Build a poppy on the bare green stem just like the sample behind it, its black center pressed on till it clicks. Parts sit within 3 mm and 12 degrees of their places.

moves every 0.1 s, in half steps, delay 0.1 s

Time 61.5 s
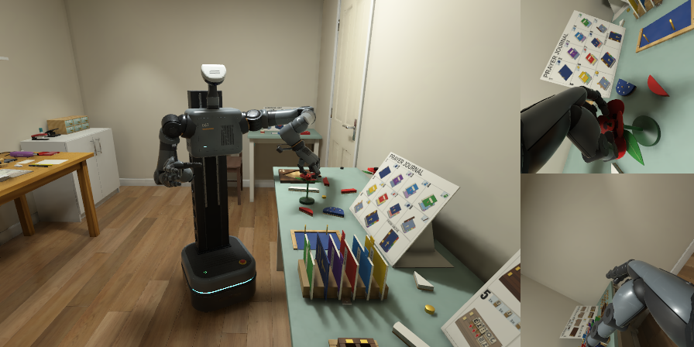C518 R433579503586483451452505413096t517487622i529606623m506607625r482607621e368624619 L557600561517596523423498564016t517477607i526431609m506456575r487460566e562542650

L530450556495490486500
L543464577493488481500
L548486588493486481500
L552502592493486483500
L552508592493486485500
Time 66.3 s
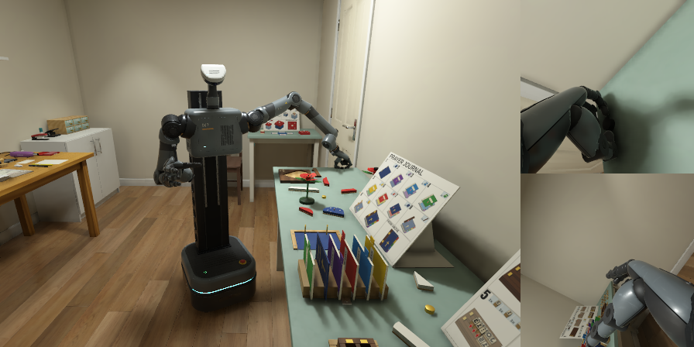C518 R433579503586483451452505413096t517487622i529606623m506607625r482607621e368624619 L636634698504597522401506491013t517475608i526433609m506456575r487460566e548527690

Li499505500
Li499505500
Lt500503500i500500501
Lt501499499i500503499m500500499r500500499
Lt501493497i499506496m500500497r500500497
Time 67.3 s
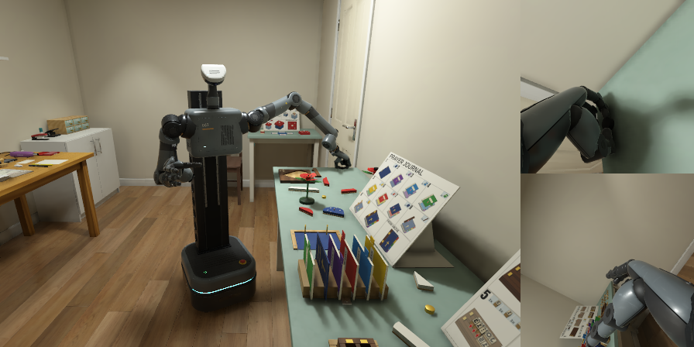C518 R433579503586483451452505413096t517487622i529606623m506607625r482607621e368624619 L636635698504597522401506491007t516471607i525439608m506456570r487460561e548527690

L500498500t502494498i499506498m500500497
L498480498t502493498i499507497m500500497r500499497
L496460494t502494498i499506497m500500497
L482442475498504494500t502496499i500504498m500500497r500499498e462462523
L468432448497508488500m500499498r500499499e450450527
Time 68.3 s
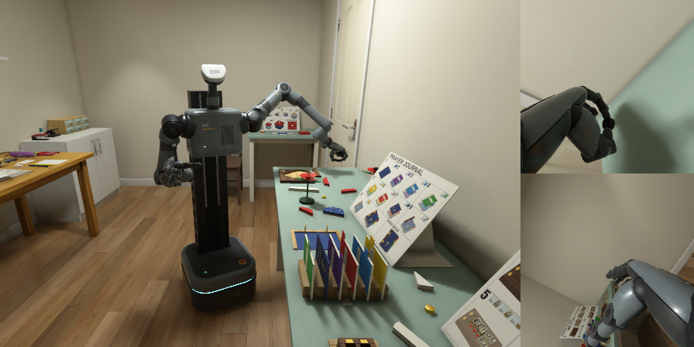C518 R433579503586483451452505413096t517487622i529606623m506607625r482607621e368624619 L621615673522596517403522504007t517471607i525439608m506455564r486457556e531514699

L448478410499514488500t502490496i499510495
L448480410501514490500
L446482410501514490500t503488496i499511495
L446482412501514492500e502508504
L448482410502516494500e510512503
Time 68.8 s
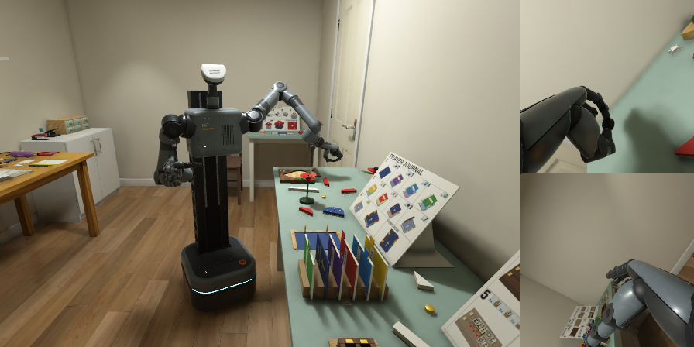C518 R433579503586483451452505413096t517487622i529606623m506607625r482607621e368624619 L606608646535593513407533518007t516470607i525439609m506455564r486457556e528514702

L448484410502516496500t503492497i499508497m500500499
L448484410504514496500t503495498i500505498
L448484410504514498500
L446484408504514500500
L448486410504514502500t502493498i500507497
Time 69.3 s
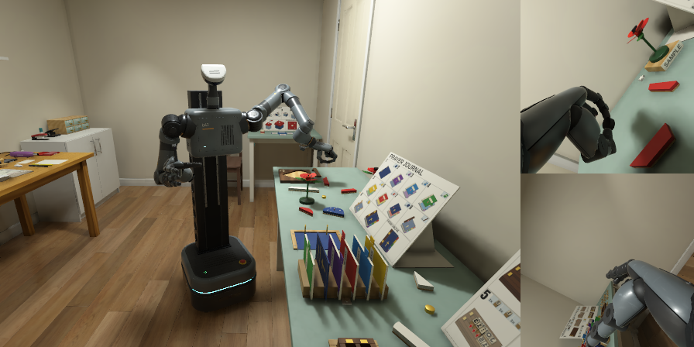C518 R433579503586483451452505413096t517487622i529606623m506607625r482607621e368624619 L593604624539591512411534530007t517471607i525439609m506455563r486457556e536517698

L448486410504516502500t502494498i500506497
L448484410506516504500t502495498
L450484410506514506500t502494498
L450486408505514508500
L448486408505516508500
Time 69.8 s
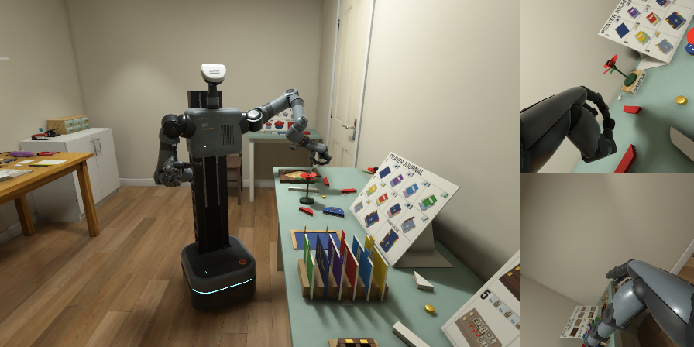C518 R433579503586483451452505413096t517487622i529606623m506607625r482607621e368624619 L579600599536593511414528544008t517471607i525439609m506455563r486457556e549525686

L450486410505514510500
L450486408505514512500t501493498i499507497
L450488408505516514500t501494498i499506497
L450490408505516516500t501493498i499507497e528526422
L450492408505516518500t502494498i500506497e520522415
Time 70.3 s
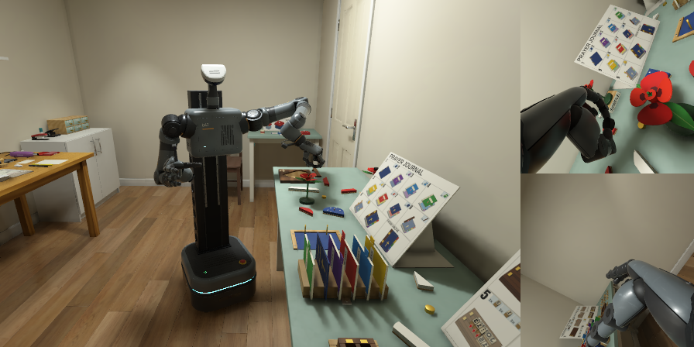C518 R433579503586483451451505413096t517487622i529606623m506607625r482607621e368624619 L565597575526596512419515557007t516471608i525439609m506455563r486457556e560534666

L452496412505514518500t502493498i499507497
L466510439503510514500t502491497i499508496
L482518469501506508500t502490496i499509495
L495514492t502489496i499510495
Lt502493498i499507497
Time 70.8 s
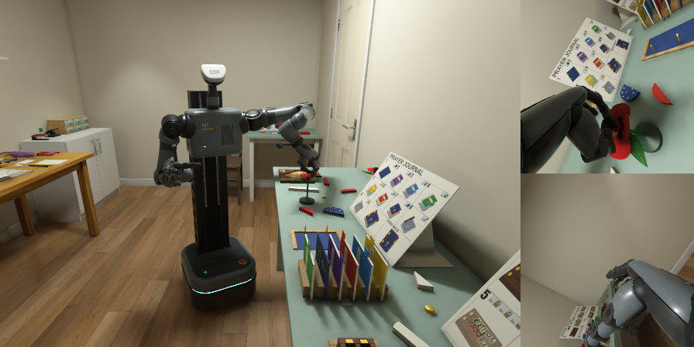C518 R433579503586483451452505413096t517487622i529606623m506607625r482607621e368624619 L557599561517598514423504563007t516471607i525439609m506455563r486457556e562539653

Lt503495498i500505498
hold
hold
L502504500498500500500
L502510502
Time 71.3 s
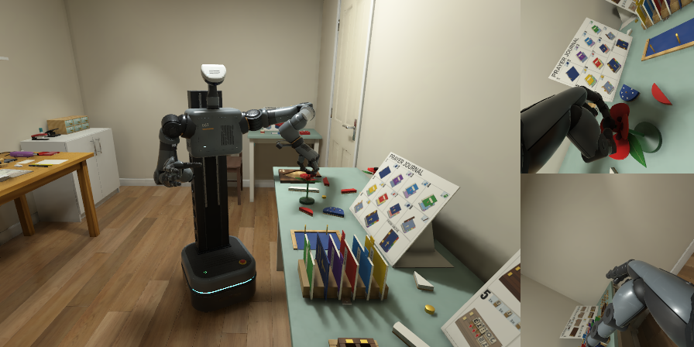C518 R433579503586483451452505413096t517487622i529606623m506607625r482607621e368624619 L557599561517598513423505563008t517471607i525439609m506455563r486457556e562539653

L500512502498500498500
L500510500
L500510500t501494498
Lt501493498i499507496
L500498500t501492498i499508496
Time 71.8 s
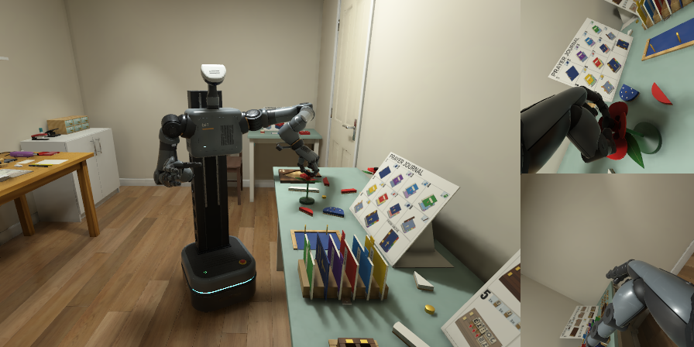C518 R433579503586483451452505413096t517487622i529606623m506607625r482607621e368624619 L557601561517598512423506563007t517471607i525439609m506455563r486457556e562539653

L500494498t502492498
hold
hold
hold
hold
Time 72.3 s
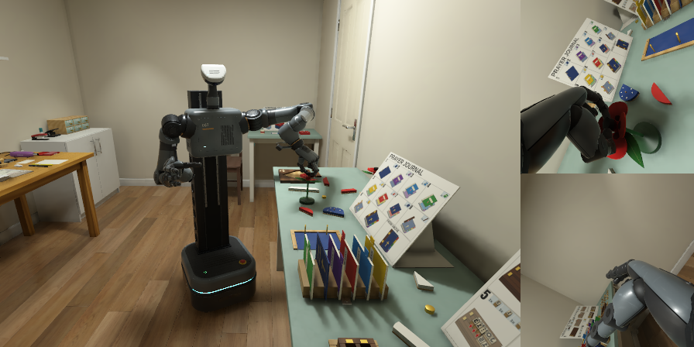C518 R433579503586483451452505413096t517487622i529606623m506607625r482607621e368624619 L557601561518598512423506563007t516471608i525439609m506455563r486457556e562539653

Lt502495498i500505498
L500498500
L502498500
L502498500
hold
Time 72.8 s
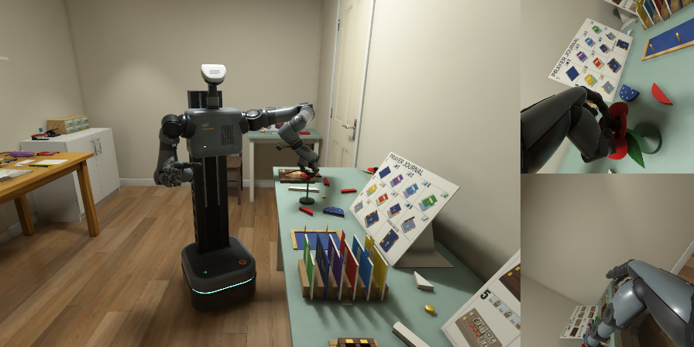C518 R433579503586483451452505413096t517487622i529606623m506607625r482607621e368624619 L557600561518598512423506563008t517471608i525439609m506455563r486457556e562539653

L500506500
L500510500
L500510502t502494498
Lt502493498i499507497
Lt502494498i500506497
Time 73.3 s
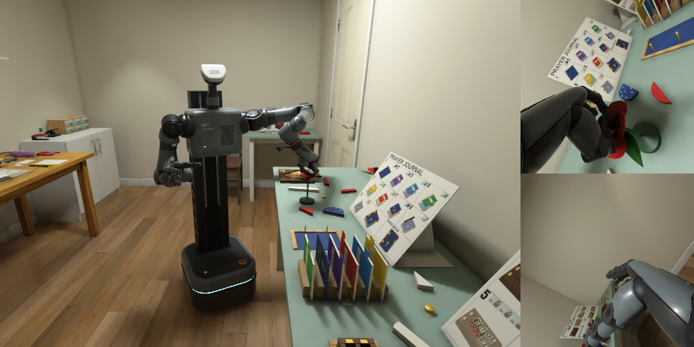C518 R433579503586483451452505413096t517487622i529606623m506607625r482607621e368624619 L557602561518598512423506563007t517471607i525439609m506455563r486457556e562540653

Lt501495499
L500500500
L500502500
L502506500i500505498
L502508500
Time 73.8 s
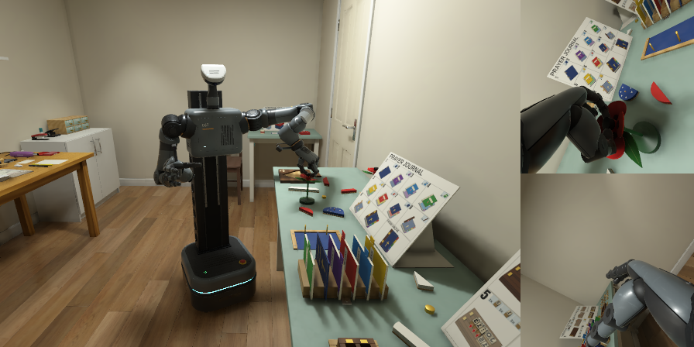C518 R433579503586483451452505413096t517487622i529606623m506607625r482607621e368624619 L557602561518598512423506563008t517472608i525440608m506455563r486457556e562540653

L502510500t502493497i500506498
L502512500t502492497i499507497
L502514500t502491497i499508497
Lt502490497i499509496
Lt503489496i499509496
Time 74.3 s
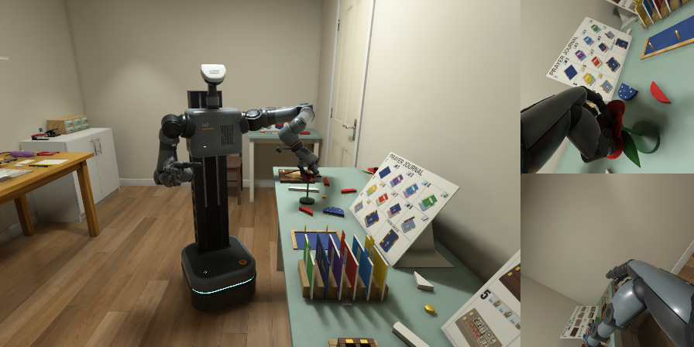C518 R433579503586483451452505413096t517487622i529606623m506607625r482607621e368624619 L557603561518598511423507563006t516471607i525440608m506455563r486457556e562540653

Lt503488496
Lt503489497i499510496
Lt503491498i500508497
L502506500t501497499i500503499
L502504500t500501500i500499500
L502502500
L502500500t500502500i500499500
L502498500t500503500i500498500
L500494500t500506501i500494500m500500501r500500501
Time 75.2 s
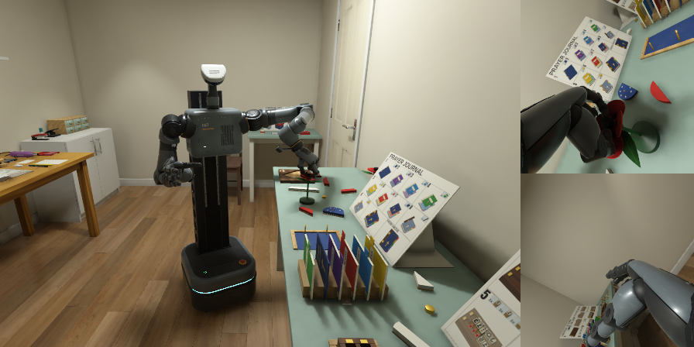C518 R433579503586483451452505413096t517487622i529606623m506607625r482607621e368624619 L557603561518598512423506563009t516472607i525438608m506455563r486457556e562540653

L500478500t501508500i501492500m500501505r500501505
L498456500t502504501i501494501m500501508
L496430506496502500500m500501508r500501505
L491414513492504497500t501499501m500500506r500501505
L482408527485508491500t500499500m500500504r500501505
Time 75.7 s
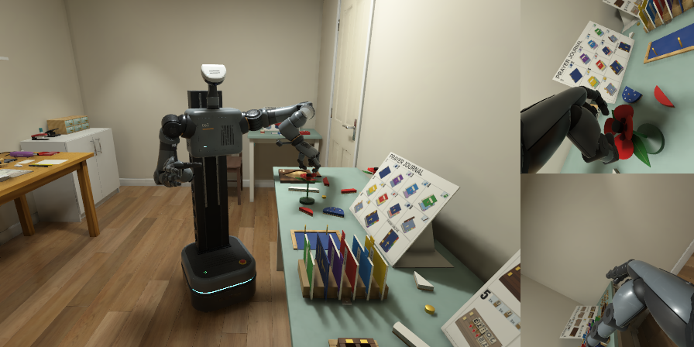C518 R433579503586483451452505413096t517487622i529606623m506607625r482607621e368624619 L557591562518598510424508564019t517479608i526430609m506457571r487459562e561535658

L475412538479512488500
L471420544475512486500
L469430546473512486500
L475450536479512490500
L484470523486508493500
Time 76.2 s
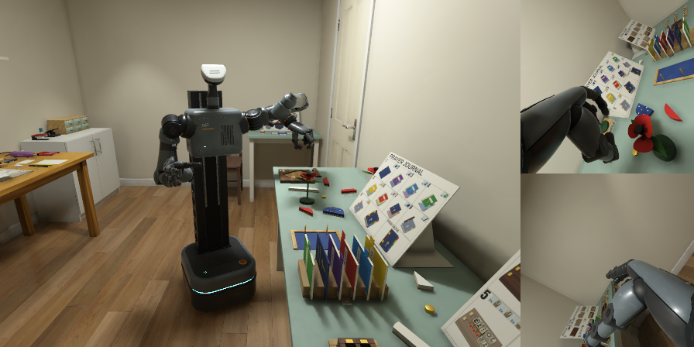C518 R433579503586483452452505413096t517487622i529606623m506607625r482607621e368624619 L550570571530594486433531568018t517478608i526430609m506456574r487459566e553526679

L493486510
hold
hold
hold
hold
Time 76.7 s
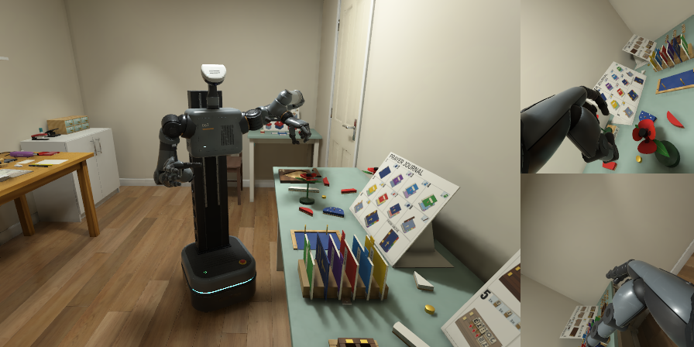C518 R433579503586483451452505413096t517487622i529606623m506607625r482607621e368624619 L549567573531593482435535568018t517478608i526430609m506456574r487459566e551525682

hold
hold
hold
hold
hold
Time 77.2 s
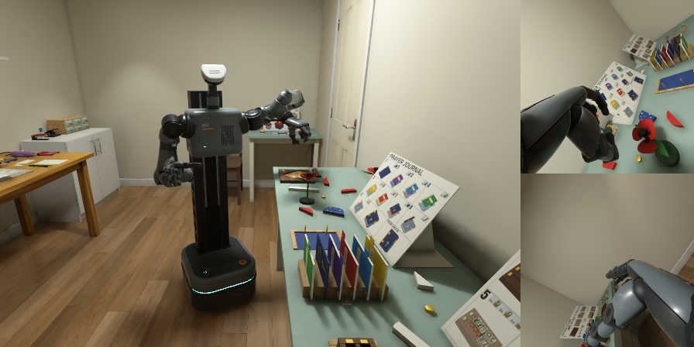C518 R433579503586483451452505413096t517487622i529606623m506607625r482607621e368624619 L549567573531593482435535568018t517478608i526430609m506456574r487459566e551525682

hold
hold
hold
hold
hold
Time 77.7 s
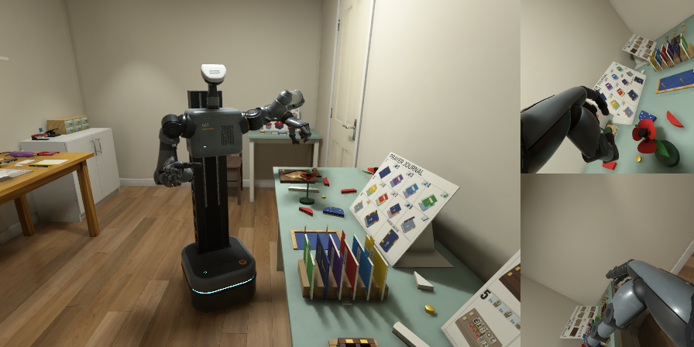C518 R433579503586483451452505413096t517487622i529606623m506607625r482607621e368624619 L549567573531593482435535568018t517478608i526430609m506456574r487459566e551525682

done
